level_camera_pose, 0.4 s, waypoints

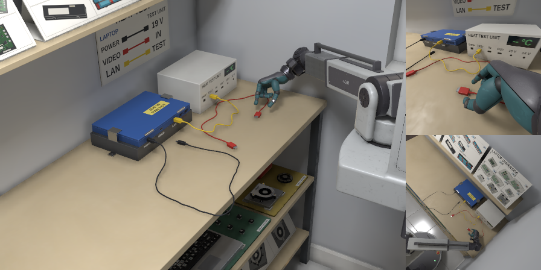R 208 1030 1984, -26 77 -59, -92 0 40, 21, tips 15 20 122, 15 75 123, 6 36 87, -8 32 78, -18 32 70. Base. Camera 1074, -1 51 86, 100 2 0
R552758746474577441408500540021t500500500i500500500m500500500r500500500l500500500 B500500500

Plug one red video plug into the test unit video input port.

R547763742476577441407500537020t500500499i500500499r500500499l500500501
